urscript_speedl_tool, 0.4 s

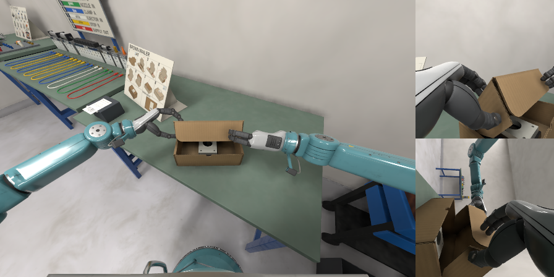R 105 352 318, -54 49 69, -82 -50 -29, 45, tips 15 17 125, 21 78 125, 4 77 125. L -113 349 360, 83 56 4, -32 53 -79, 46, tips 15 -16 124, 21 -77 125, 4 -78 126. Base. Head 0 49. Camera 1301, 0 75 66, 100 0 0

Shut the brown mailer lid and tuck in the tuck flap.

speedl(in_tool([0.057, -0.012, -0.009, 0.45, 0.15, -0.17]), a=5) # right
rq_move(141) # right
set_thumb([-0.002, -0.002, 0.001]) # right
set_index([0.000, 0.000, 0.000]) # right
set_middle([0.000, 0.000, 0.000]) # right
speedl(in_tool([-0.005, 0.038, 0.011, -0.22, -0.21, 0.19]), a=5) # left
rq_move(137) # left
set_thumb([0.000, 0.000, 0.000]) # left
set_index([0.000, -0.002, 0.001]) # left
set_middle([0.000, 0.000, 0.000]) # left
set_base([0.000, 0.000, 0.000])
set_head([0.00, 0.00])
